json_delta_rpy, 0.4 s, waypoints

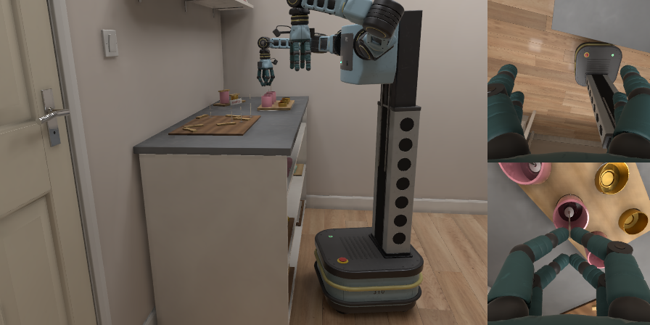R 408 -630 959, -1 0 -100, -64 77 0, 0, tips 18 -7 131, 19 10 131, -19 7 131, -19 -7 131. L 349 289 1095, 0 0 -100, 0 -100 0, 112, tips 19 66 131, 19 -66 131, -19 -66 131, -19 66 131. Base. Camera 563 1752 1171, -1 -96 -27, -100 2 -4

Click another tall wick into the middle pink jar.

{"right": {"position": {"x": -0.1, "y": 0.5, "z": -18.1}, "rotation": {"roll": -0.1, "pitch": -0.3, "yaw": 0.0}, "thumb": {"thumb_x": 0.0, "thumb_y": 0.8, "thumb_z": -0.5}, "index": {"index_x": 0.0, "index_y": -1.9, "index_z": -0.2}, "middle": {"middle_x": 0.0, "middle_y": -1.2, "middle_z": -0.7}, "ring": {"ring_x": 0.0, "ring_y": 2.0, "ring_z": -0.1}}, "left": {"position": {"x": 0.0, "y": 0.1, "z": -0.1}}, "base": {"forward": -0.1, "left": 0.1, "turn_left": 0.0}}
